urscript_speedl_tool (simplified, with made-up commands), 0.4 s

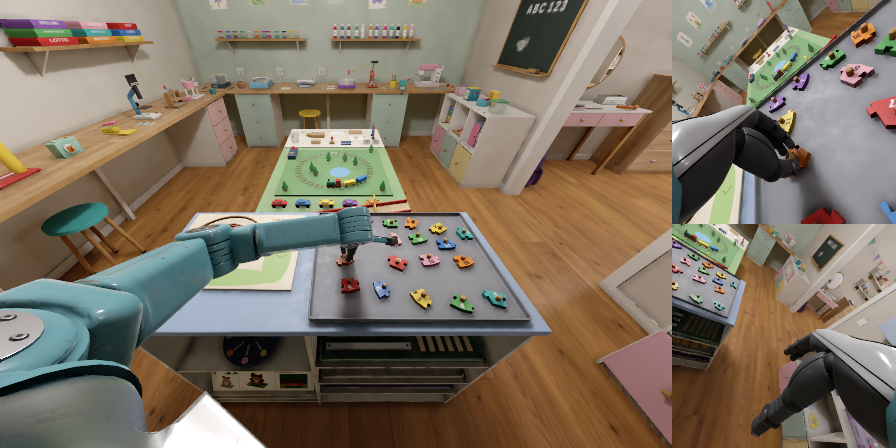R 521 176 -140, 0 100 0, 49 0 87, 96, tips 15 -12 123, 21 106 124, 4 106 125. L 33 485 433, 0 100 0, 18 0 -98, 15, tips 15 -31 124, 24 -61 125, 7 -61 125. Base. Head 29 41. Camera 527, 0 65 76, 100 0 0

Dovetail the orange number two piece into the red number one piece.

right: speedl(in_tool([0.000, 0.000, 0.000, 0.00, 0.00, 0.00]), a=5)
right: rq_move(0)
right: set_thumb([0.000, 0.000, 0.000])
right: set_index([0.000, 0.000, 0.000])
right: set_middle([0.000, 0.000, 0.000])
left: speedl(in_tool([0.000, -0.001, 0.022, 0.00, 0.00, 0.00]), a=5)
left: rq_move(251)
left: set_thumb([0.001, -0.013, 0.000])
left: set_index([0.000, 0.019, 0.000])
left: set_middle([0.000, 0.020, 0.000])
set_base([0.000, 0.000, 0.000])
set_head([0.00, 0.00])
